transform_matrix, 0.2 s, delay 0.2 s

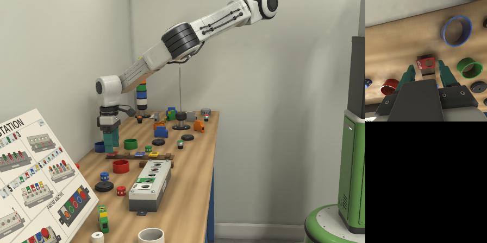R 864 121 42, 0 0 -100, -1 -100 0, 61. Base. Camera 435 1451 459, 12 -97 -23, -99 -12 -3
matrix: 1.000 -0.009 -0.004 0.864 -0.009 -1.000 0.000 0.121 -0.004 0.000 -1.000 0.042; gripper: 0.061
base: 0.000 0.000 0.000

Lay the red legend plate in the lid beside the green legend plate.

matrix: 1.000 -0.008 -0.002 0.864 -0.008 -1.000 0.001 0.122 -0.002 -0.001 -1.000 0.025
